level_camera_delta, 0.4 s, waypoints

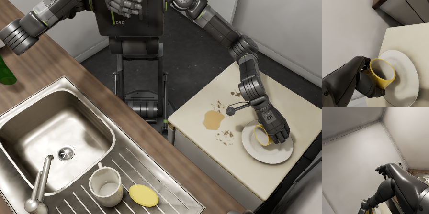R -57 503 749, 97 17 -20, -13 -36 -92, 96, tips 15 -12 123, 21 106 124, 4 106 125, -13 107 122, -28 104 102. L 418 939 550, 42 88 22, -39 -5 92, 71, tips 17 -4 125, 21 -90 125, 4 -90 125, -12 -87 122, -28 -86 109. Camera 1896, 0 82 58, 100 0 0

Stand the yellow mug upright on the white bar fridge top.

R500500500500500500500 L496474505500500500485t499456491i499526498m500513499r500506500l500500500
